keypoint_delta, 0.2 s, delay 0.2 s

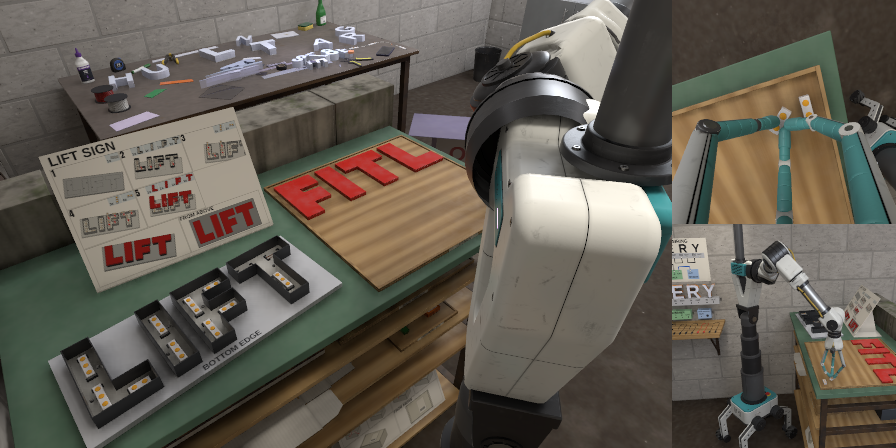R 404 647 989, 0 100 0, -20 0 -98, 4, tips 0 -13 198, 5 4 197, -5 4 197. Base. Camera 1549, -2 60 80, 100 3 0

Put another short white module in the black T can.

R500496500499500496501500505t500504499i495496498m505496498 B500500500
